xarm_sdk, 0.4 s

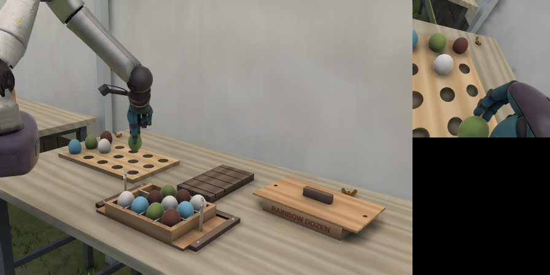R 447 301 104, -1 1 -100, 24 97 0, 37, tips 15 19 124, 23 71 126, 6 71 125, -10 41 57, -21 40 52. Base. Camera 153 -1003 515, 37 88 -29, 93 -37 3
arm.set_servo_cartesian([446.5, 300.7, 104.1, 179.9, -0.8, 165.9])
arm.set_gripper_position(332)
arm.move_thumb(15.1, 18.6, 124.3)
arm.move_index(23.4, 71.1, 125.6)
arm.move_middle(6.0, 71.0, 125.2)
arm.move_ring(-9.6, 40.6, 57.1)
arm.move_little(-21.4, 40.5, 52.0)
base.move(0.0, 0.0, 0.0)

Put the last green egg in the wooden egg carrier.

arm.set_servo_cartesian([422.2, 167.1, 119.6, 180.0, -2.0, 165.9])
arm.set_gripper_position(201)
arm.move_thumb(15.9, 30.6, 122.4)
arm.move_index(22.7, 64.7, 124.5)
arm.move_middle(5.6, 64.7, 123.6)
arm.move_ring(-10.4, 42.2, 56.0)
arm.move_little(-21.7, 42.2, 50.5)
